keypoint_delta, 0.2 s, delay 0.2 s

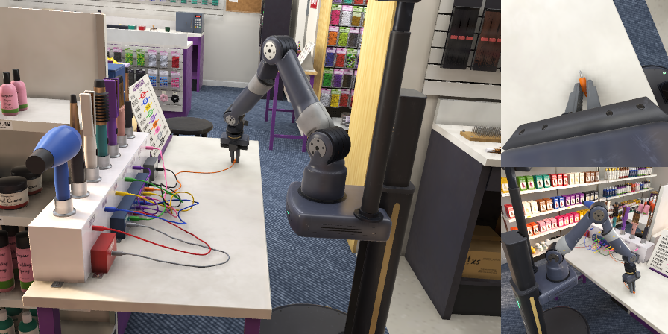R -19 644 1820, 6 94 34, 98 0 -17, 11. Base. Camera 661, 2 35 94, 100 -7 0

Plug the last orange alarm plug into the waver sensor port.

R479434451484500491463500508 B500500500
